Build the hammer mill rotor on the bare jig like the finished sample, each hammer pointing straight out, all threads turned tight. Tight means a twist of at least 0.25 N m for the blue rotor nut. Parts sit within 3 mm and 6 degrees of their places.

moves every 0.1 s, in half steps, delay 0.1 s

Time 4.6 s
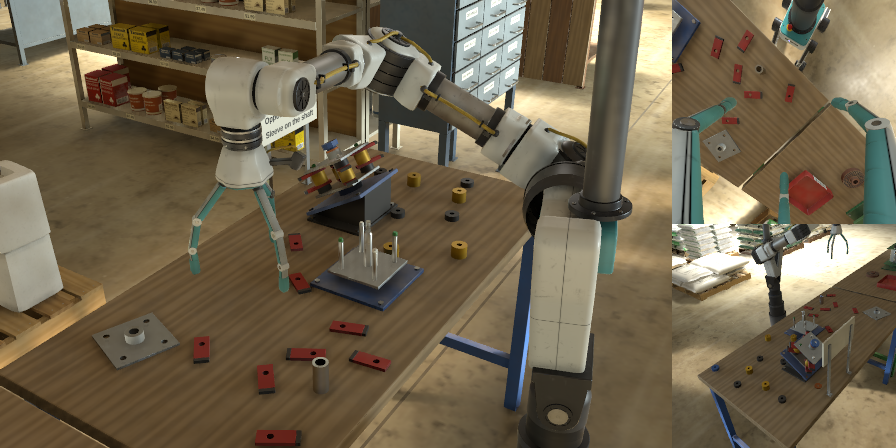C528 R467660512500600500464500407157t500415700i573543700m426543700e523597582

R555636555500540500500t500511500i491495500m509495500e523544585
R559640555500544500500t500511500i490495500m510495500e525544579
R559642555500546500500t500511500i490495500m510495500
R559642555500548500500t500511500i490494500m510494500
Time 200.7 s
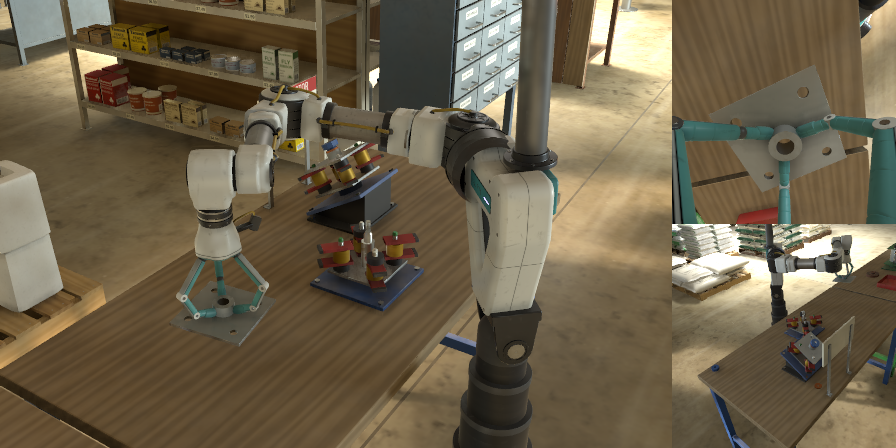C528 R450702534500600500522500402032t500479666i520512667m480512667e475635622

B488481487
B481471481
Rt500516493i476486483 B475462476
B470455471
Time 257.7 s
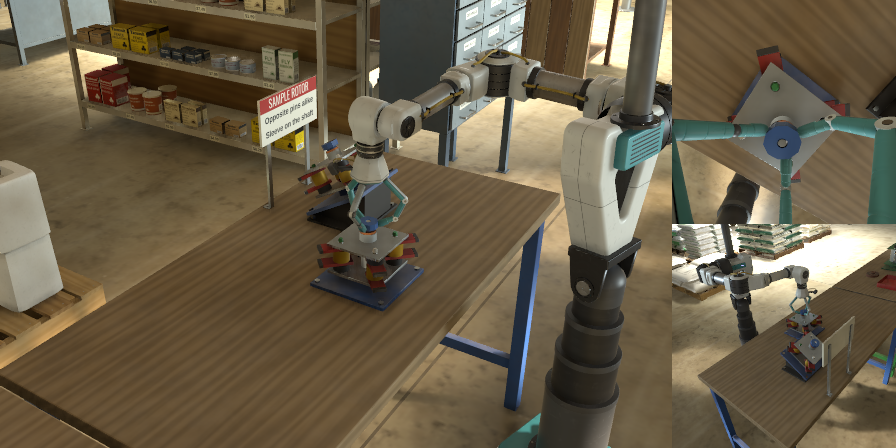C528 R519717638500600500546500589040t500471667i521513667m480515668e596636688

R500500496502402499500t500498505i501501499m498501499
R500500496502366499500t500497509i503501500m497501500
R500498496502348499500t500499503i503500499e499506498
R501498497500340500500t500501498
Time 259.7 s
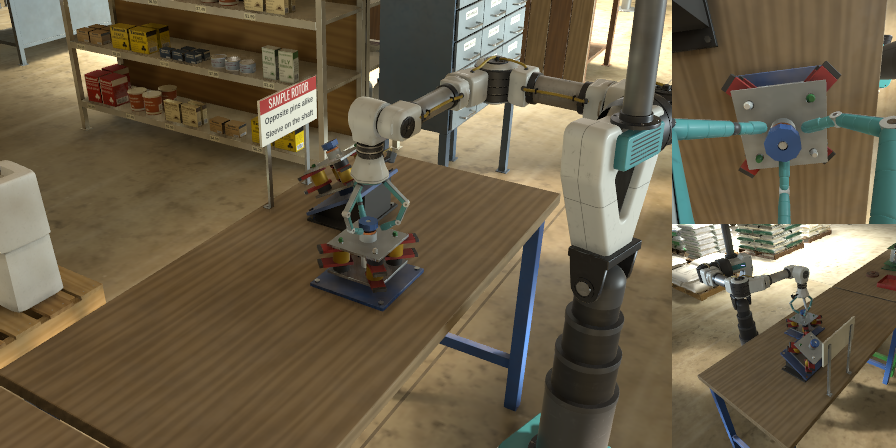C528 R519717637500600500545500410051t500468671i528516671m473516671e596641688

R501498497500336500500
R501498497500336500500e500500500
R501498497501336502500
R501498497501338502500
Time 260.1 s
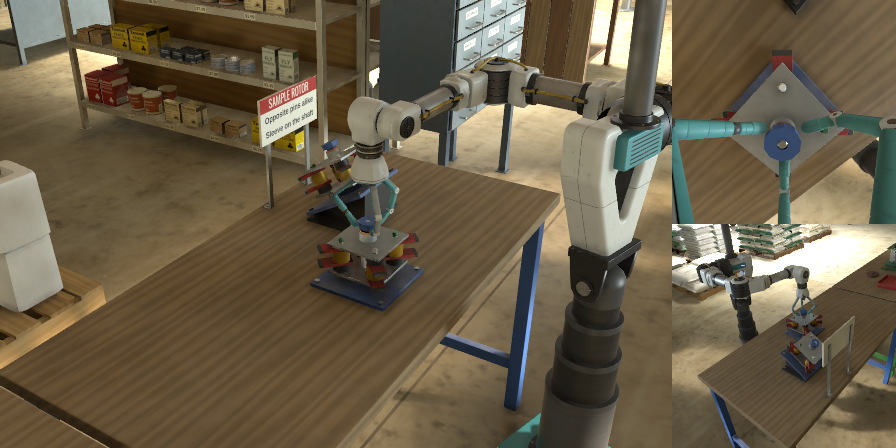C528 R519717637500600500598500479051t500468671i528516671m473516671e596641688

R501498497500346500500
R501498497500386500500
R499498498500434500500
hold
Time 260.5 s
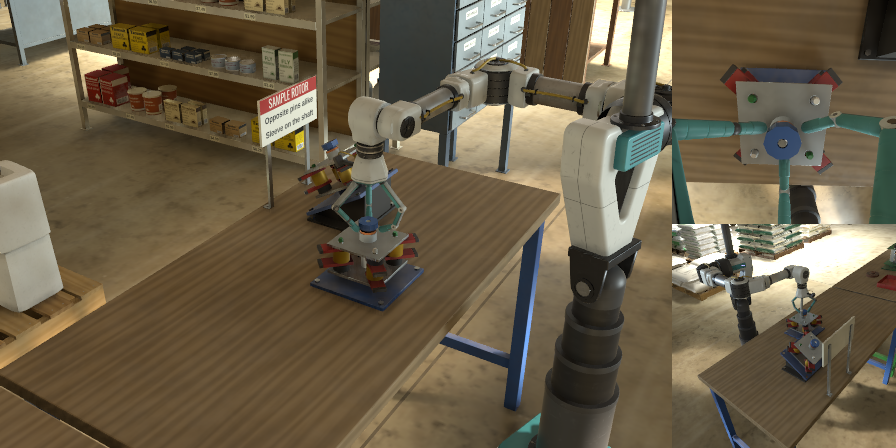C528 R519717637500600500585500552051t500468671i528516671m473516671e596642689

R501498497
hold
hold
Rt500503496i497498496m502498496
Rt500505496i495497496m504497496
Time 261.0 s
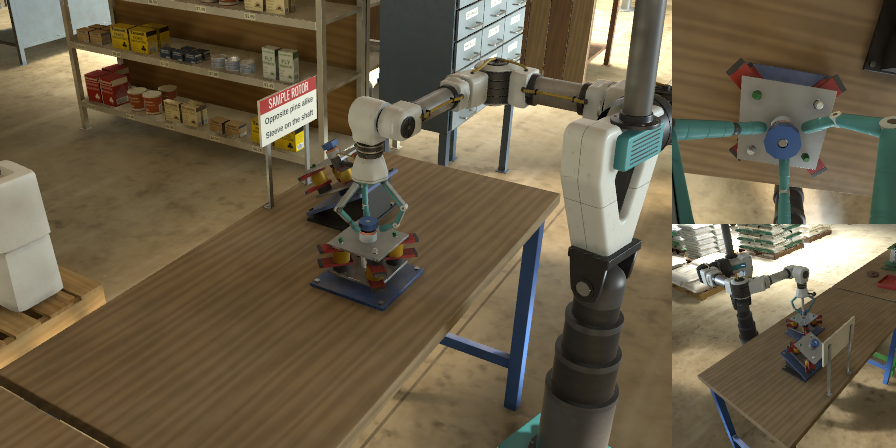C528 R519717637500600500581500558051t500468671i528516671m473516671e596642689

hold
R499498498500510500500t500499500i497498500m504498500e499494498
R501498497500550500500i500499500m504498500e499492498
R501498497500596500500m504498500
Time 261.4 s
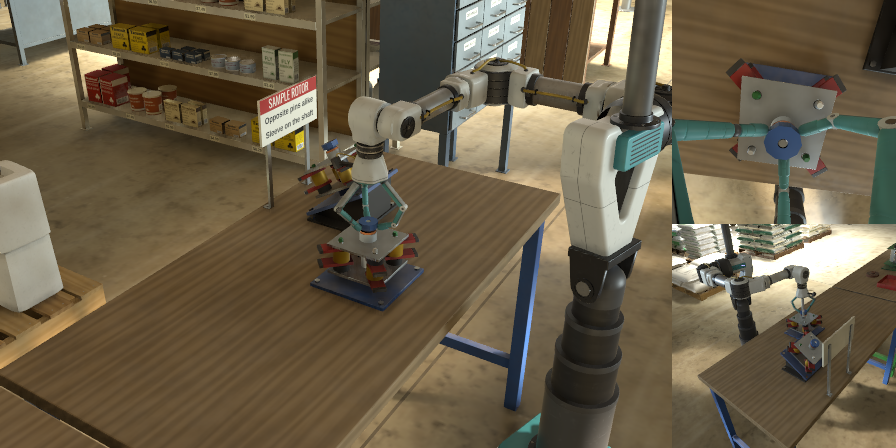C528 R519717637500600500582500557042t500471668i524514668m477513667e596642689

R501500497500634500500t500504498i496498498m504498498
R499500498500652500500t500512495i487493494m511493494e496500497
R499500498500660500500t500518491i480489489m518488489
R499498498500664500500t500519490i481489489m520486487
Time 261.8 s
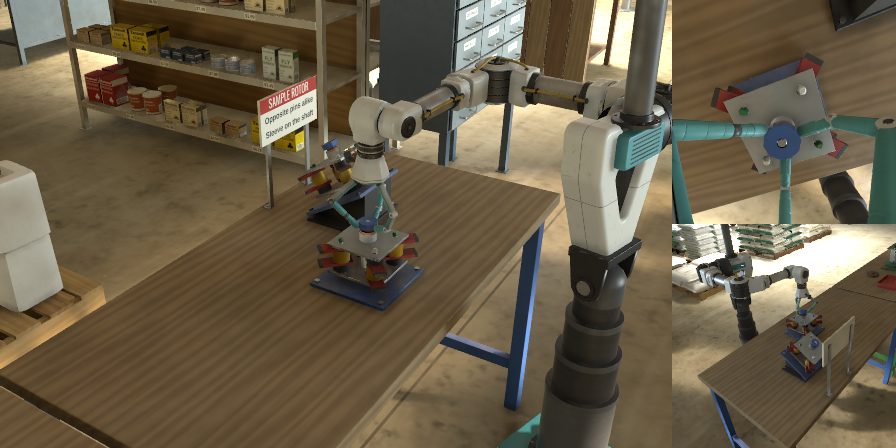C528 R519717637500600500600500501039t500472667i521512667m480514667e596641689

R500498500500664500500i482488489e496496497
R500498500500664500500t500517491m519486488
R501496502500664500500
R501496502500664500500e500498500
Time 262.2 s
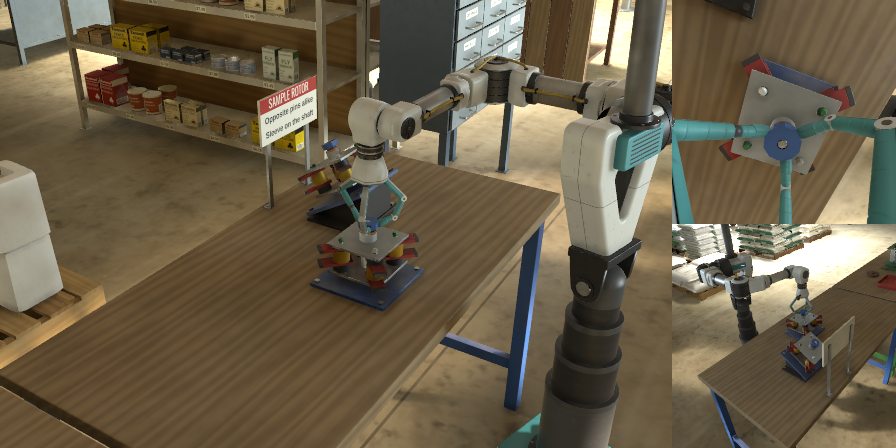C528 R519717637500600500564500423037t500473666i520513666m480514667e596640688

R501496502500664500500
R504496503500664500500
R504496503500664500500e501496502
R504496503500664500500
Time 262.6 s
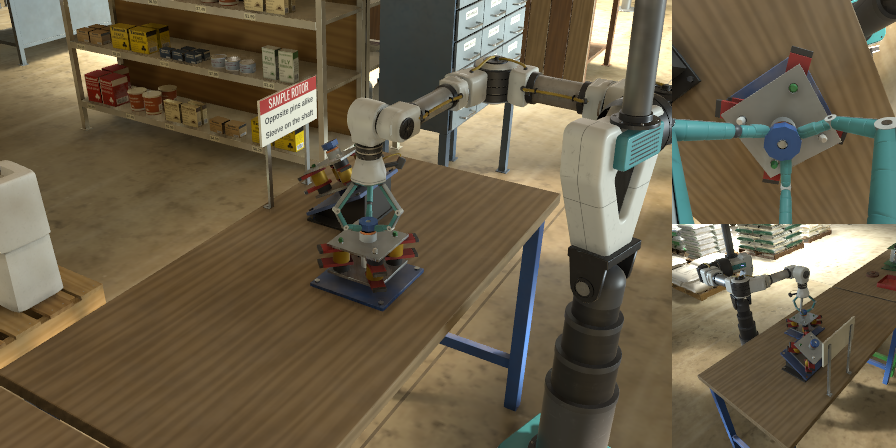C528 R519717637500600500480500402037t500473666i520513666m481514667e595640688

R505496502500664500500
R505496502501664502500e501496502
R505496502501664502500
R507496501500664500500e501494502
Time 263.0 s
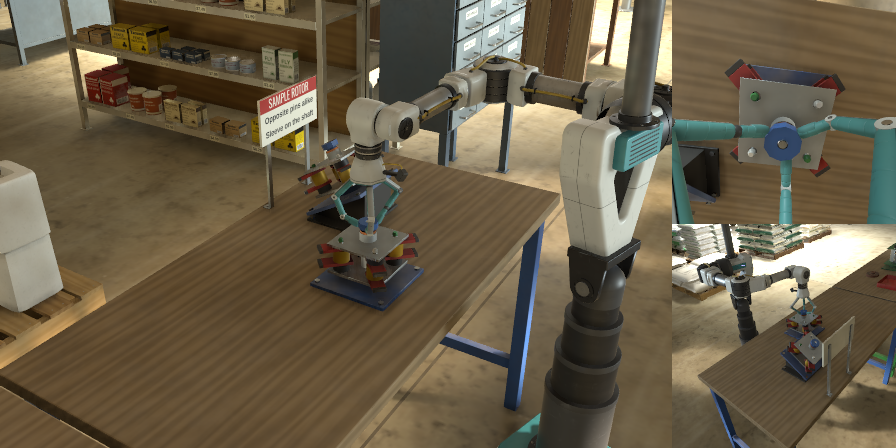C528 R518717637500600500411500454037t500474666i520513666m481515666e595640688

R507496501500664500500
R506496499500664500500
R508496498500664500500e500492500
R507496496500664500500
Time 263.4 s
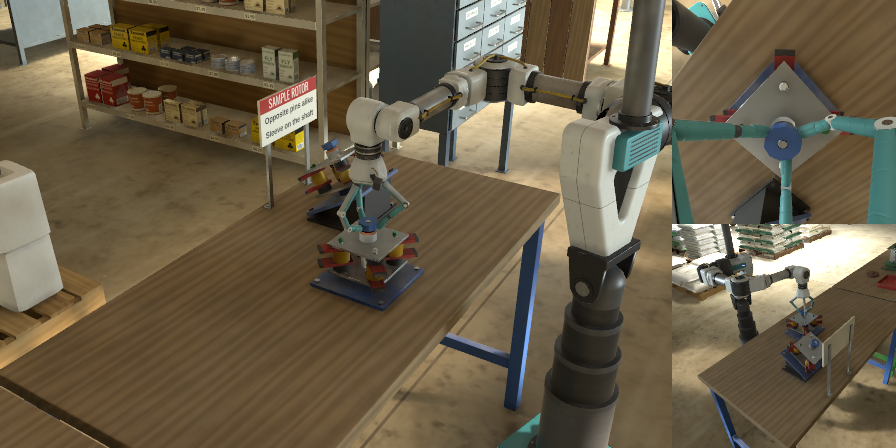C528 R518717638500600500409500541037t500474666i521513666m481515666e596639688

R507496496500664500500
R507496496500664500500
R504496496500664500500e499492498
R504496496500656500500
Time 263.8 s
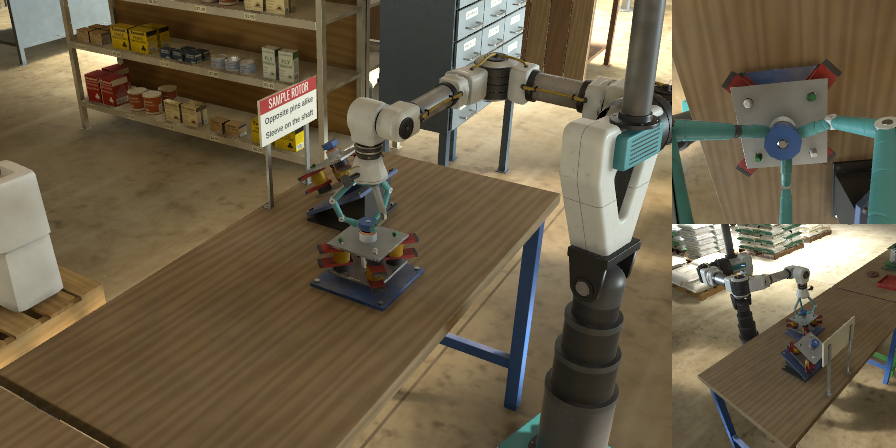C528 R519717638500600500475500597037t500473666i521513666m481514666e596639688

R504496496500614500500t500516492i480488488m517484488
R503496496500566500500
hold
R502496495
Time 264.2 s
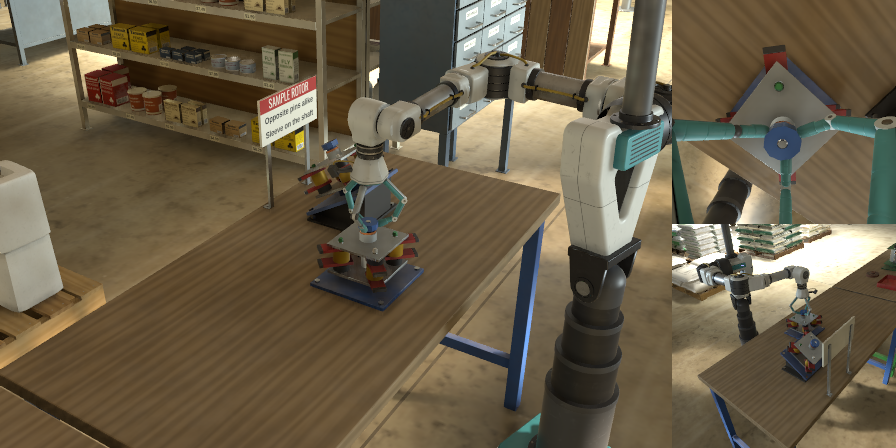C528 R519717638500600500539500592037t500473666i521513666m481514666e596638688

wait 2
Rt500513495i485491492m514488492
Rt500504498i494497498m505496498
R502496495500498500500t500499500i500500501m500500501
R502496495500490500500t500499500i501500500m499500500
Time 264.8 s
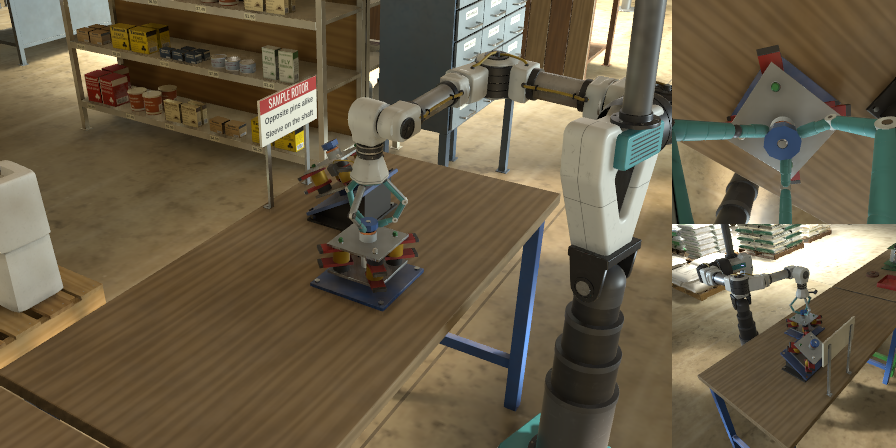C528 R519717638500600500546500589038t500473666i521513666m481514667e596638688

R500498496500450500500t500498503i501501499m499500499
R501498497500402500500t500498506i501501499m498500499
R501500497500366500500t500497509i502501499m497501499e496504497
R501498497500348500500t500499503i502500500
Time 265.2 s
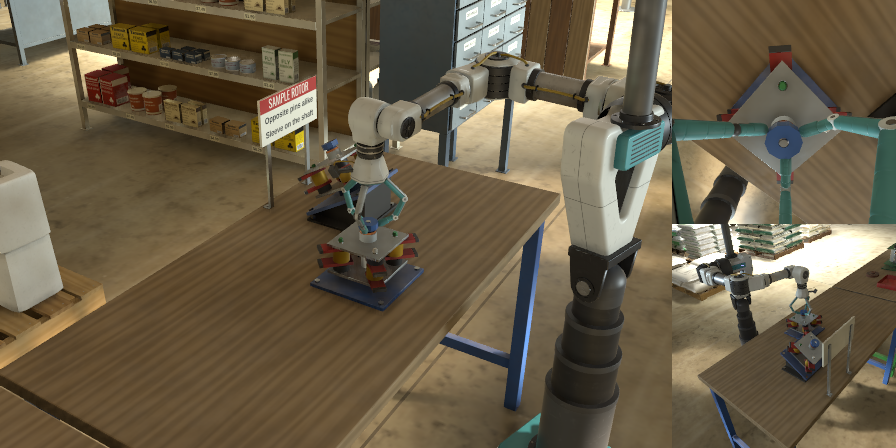C528 R519717637500600500526500597043t500470670i523515667m479515667e596638688

R500498496500340500500t500501497m499501500
R499498498501338502500
R499500498501336502500e497506499
R501498497500336500500
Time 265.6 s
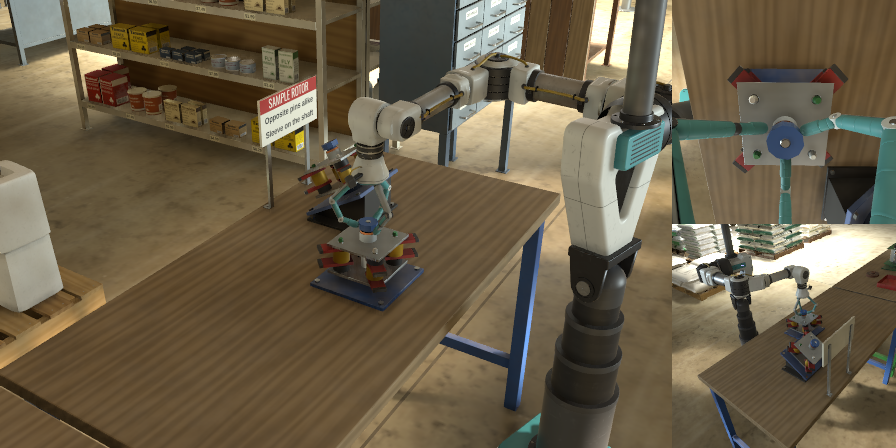C528 R519717637500600500445500583046t500470670i525516667m477516666e596639688

R501498497502336499500m499500500
R501498497502336499500t500499501i502500504m497501505e499502498
R501498497500336500500
R501498497500336500500i501500504
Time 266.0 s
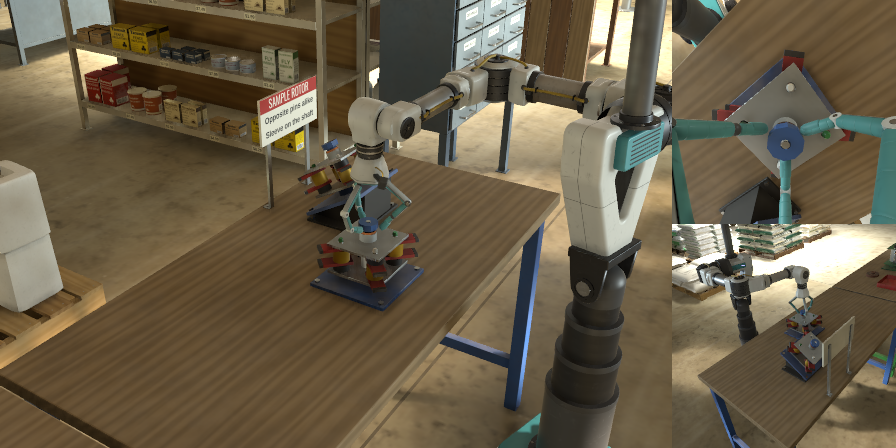C528 R519717637500600500400500509047t500470670i526516668m476516668e596640688

R499498498500338500500i500500501m499499500e500504500
R499498498500338500500m499499500
R499498498500336500500t500499501
R501498497500336500500e500502500
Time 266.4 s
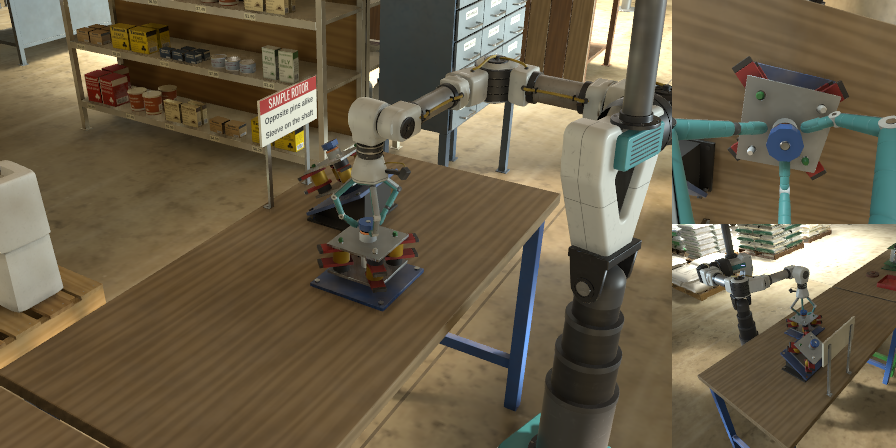C528 R519717637500600500430500428050t500469671i527516671m473516671e596640688

R501500497501336502500
R501500497501336502500
R501498497501336502500e500500500
R501498497502336499500
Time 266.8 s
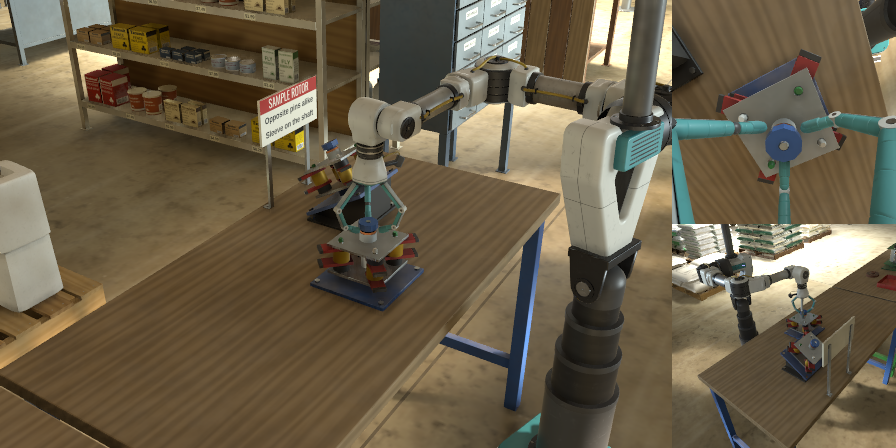C528 R519717637500600500512500401051t500468672i527515671m473516671e596641689

R501498497502336499500
R501500497502338499500
R499498498500338500500e500502500
R499498498500336500500
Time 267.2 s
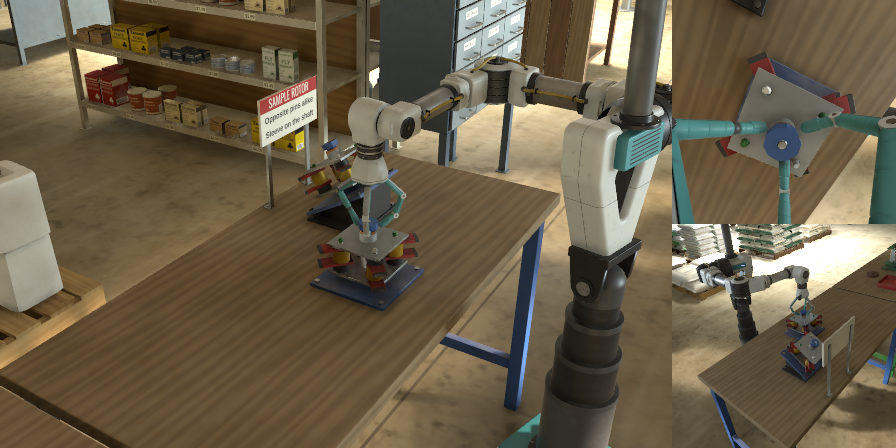C528 R519717637500600500585500447051t500468672i527515671m473516671e596641688

R501498497500336500500
R501498497500344500500e500500500
R501498497500386500500
R501498497500434500500
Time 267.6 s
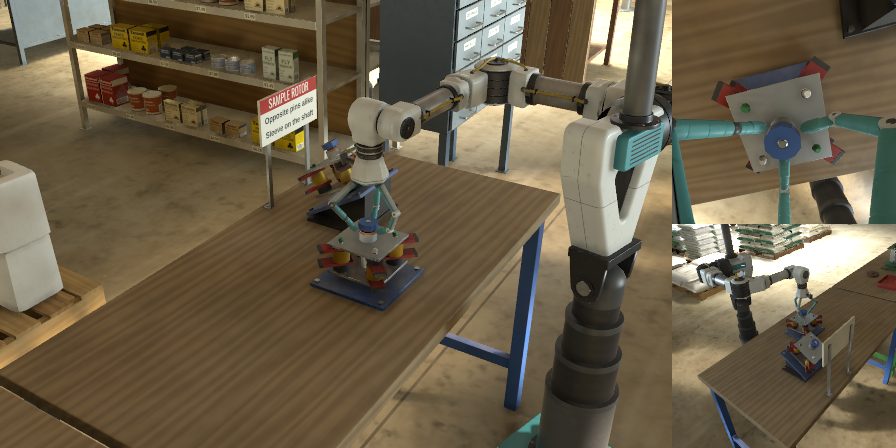C528 R519717637500600500595500532051t500468672i527515671m473516671e596641688

hold
hold
hold
hold
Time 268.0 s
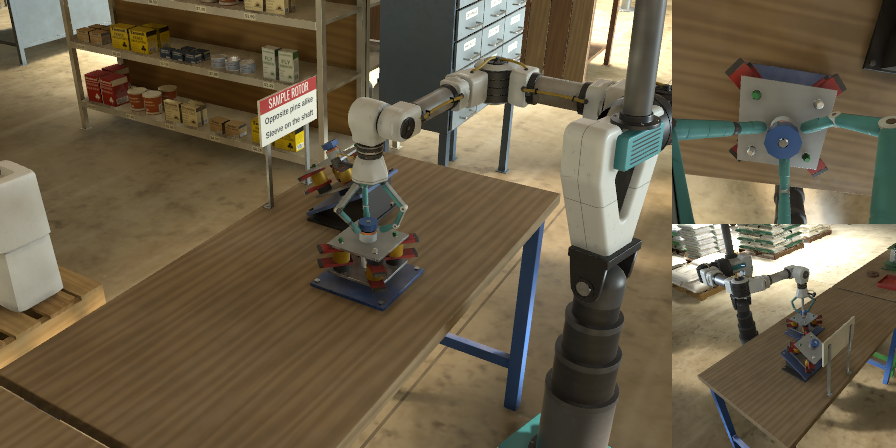C528 R519717637500600500582500558051t500468672i527515671m473516671e596641688

Rt500503496i498499496m502498496
Rt500505496i496498496m504497496
R499498498500502500500t500505497
R499498498500510500500t500499500i496498500m504498500
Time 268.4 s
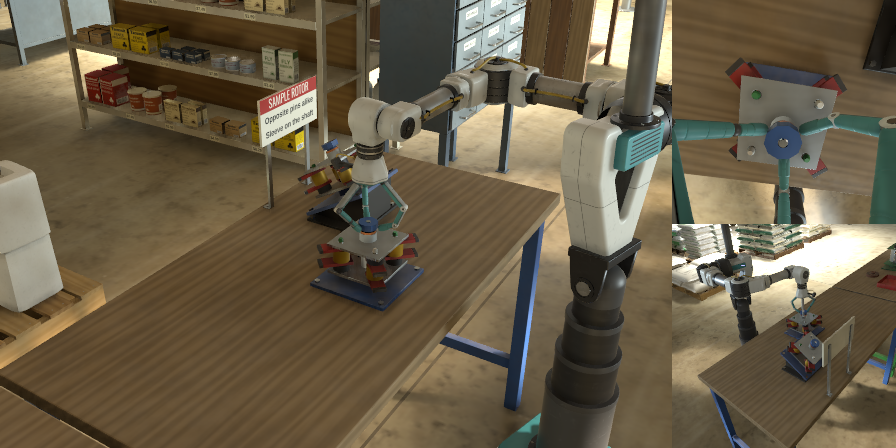C528 R519717637500600500581500558045t500471669i525514668m475514668e596641688

R501498497500548500500i499500500m504498500
R501498497500592500500m504497500
R501498497500628500500t500503499i495497498m504497498e500500500
R499498498500646500500t500511495i487492494m511493494
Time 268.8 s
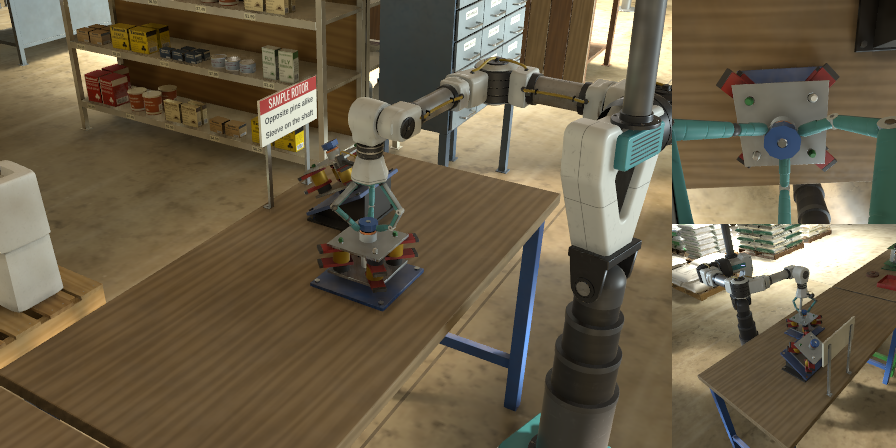C528 R519717637500600500595500532042t500470669i523514668m479513668e596641688

R499498498500652500500t500518491i481488489m518488488
R499498498500656500500t500518490i481489488m520487487e500496500
R497498499500656500500t500517491i482489489
R500496500500656500500
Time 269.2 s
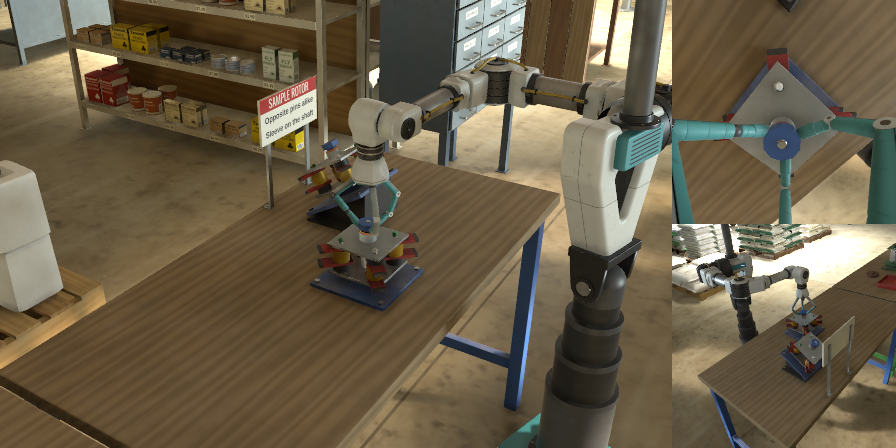C528 R519717637500600499593500462037t500473667i519512666m481513666e596641689

R500496500502656499500m519486489
R501496502502658499500i483488490e499496498
R501496502500658500500
R502496504500654500500
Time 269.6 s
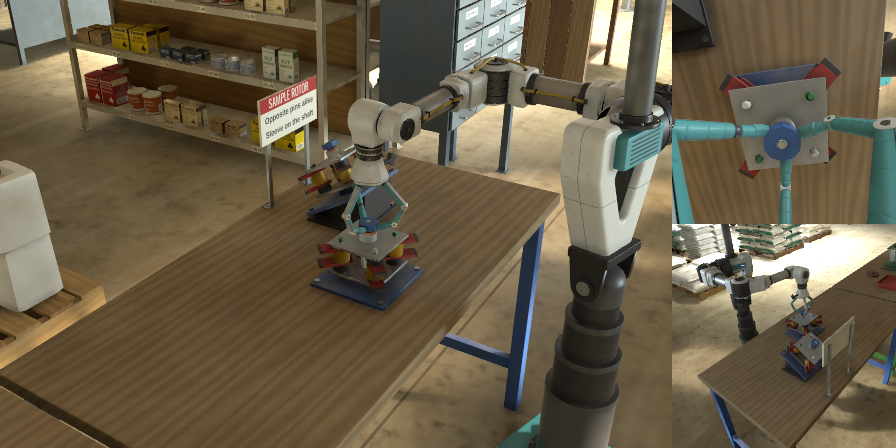C528 R519717637500600500522500402037t500473666i519513666m481514666e595641688

R504496503500638500500e501496502
R504496503500618500500
R504496503500602500500
R506496504500596500500
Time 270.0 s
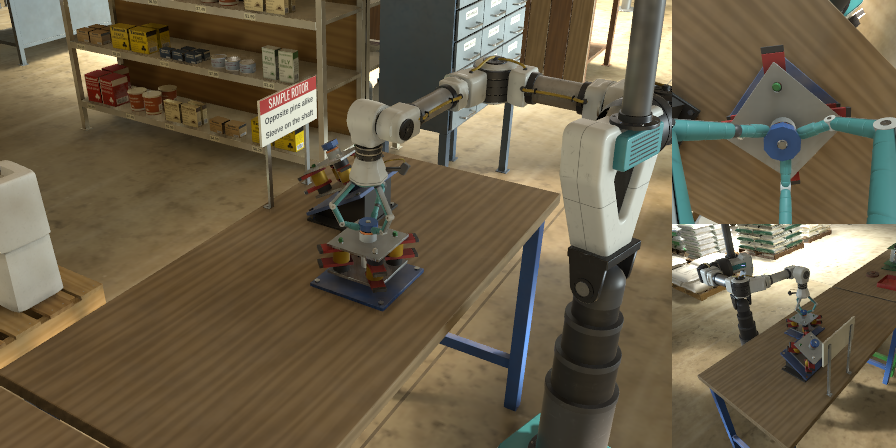C528 R518717637500600500451500413037t500473666i519513666m481514666e595640688

R506496504500592500500
R506496504500592500500e504496504
R507496501500592500500
R507496501500592500500
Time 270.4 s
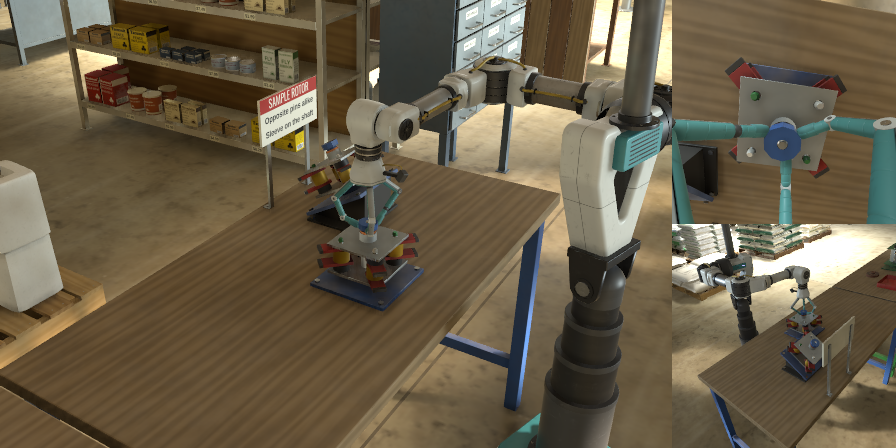C528 R518718637500600500415500448037t500473666i519513666m481514666e595641688

R507496501500592500500t500515493m518484488
R507496501500592500500
R507496501501590502500e504496504
R509496500501590502500
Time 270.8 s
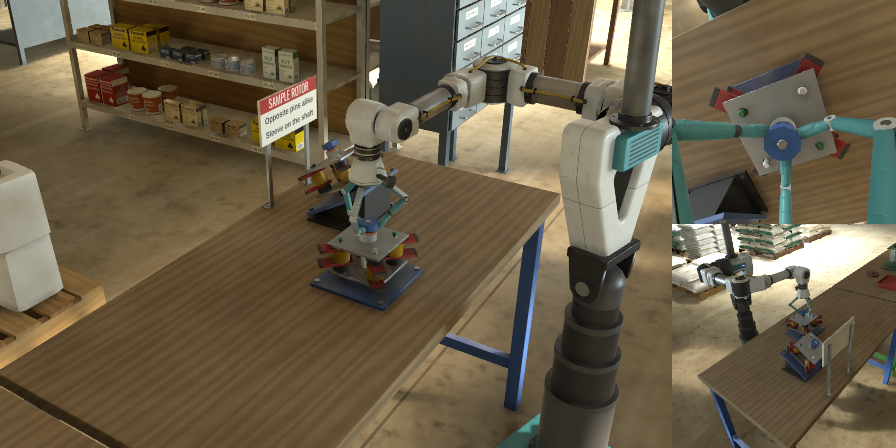C528 R518718637501600500400501496037t500473666i519513666m481514666e595640688

R508496498501590502500
R508496498500588500500
R508494498500564500500
Ri481490489m516483489
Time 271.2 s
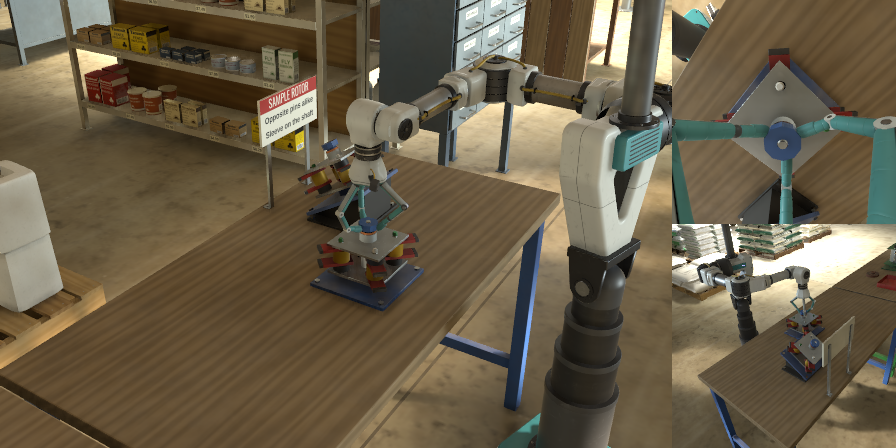C528 R518718638501600500409500542037t500473666i521512666m482515666e595640688

hold
hold
hold
Ri479491489m514481489
R506496495501508502500
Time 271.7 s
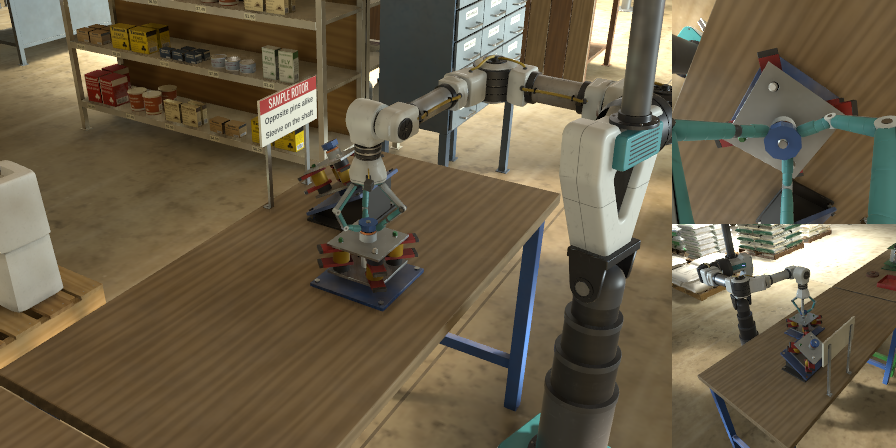C528 R518718638501600500414501551037t500473666i522511666m483515666e595640688

R506496495501532502500e500494500
R506494495501560502500e500494500
R506494495500580500500e504494503
R506494495500586500500i478493489m514480489e500496500
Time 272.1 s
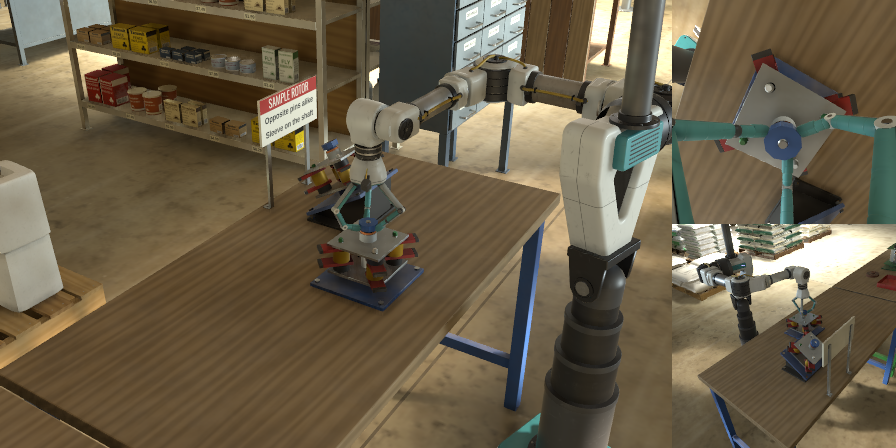C528 R518718638500600500421500561037t500473666i522511666m483515666e595639688

R506494495500568500500
R504494494i476495489m511478489
R504494494501520502500
Ri475497489m509476489
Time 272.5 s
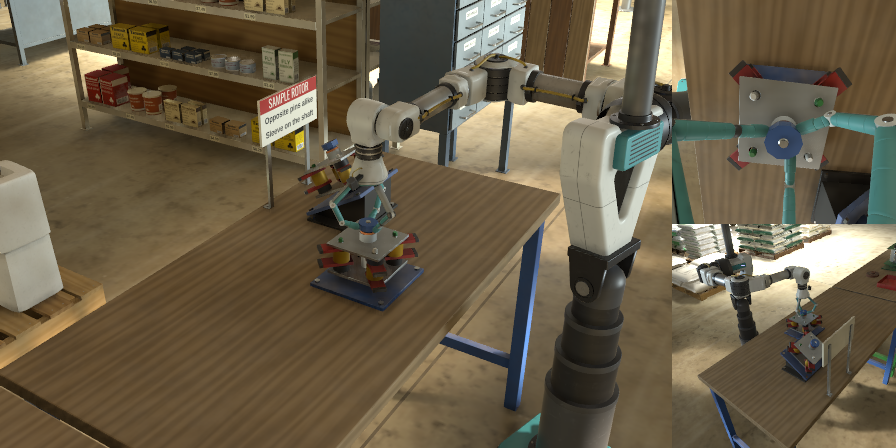C528 R519718638501600500448501586038t500473666i524509666m486518666e596639688

hold
Rm509475489
hold
Ri475497488
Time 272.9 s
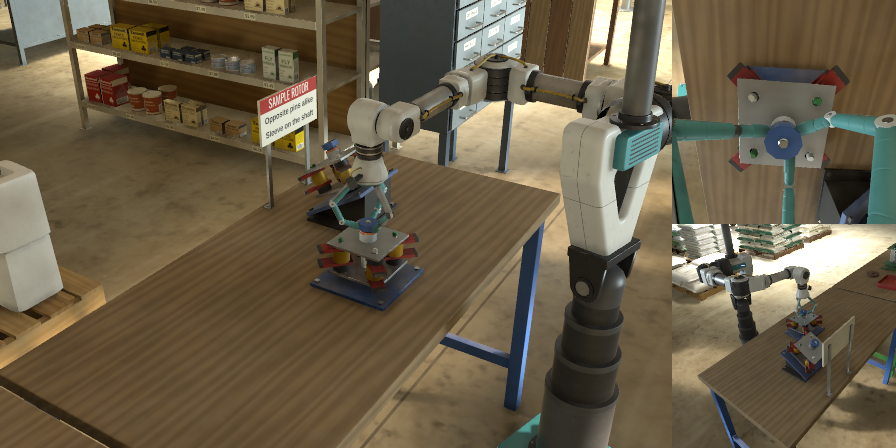C528 R519718638500600500450500587037t500473666i523510666m485517666e596639688

hold
Rt500514494i480493490m512480489
Rt500506497i490498496m506492496
R504494494t500499500i500500501m501500500
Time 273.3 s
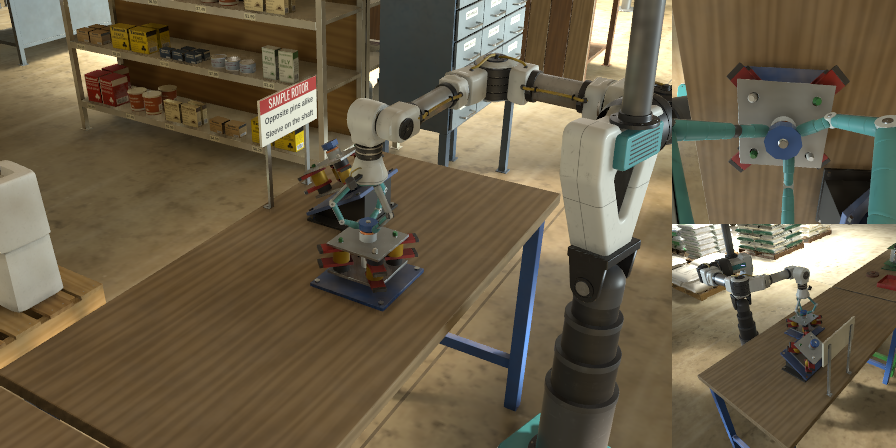C528 R519718638500600500451500587037t500473666i523511666m484517666e596639688

R504492494t500499500i500501500m499500500
R502492495t500498501i500501500m498499500
R503484496t500498504i501501499m498499499
R503470496t500496509i502501500m497500499
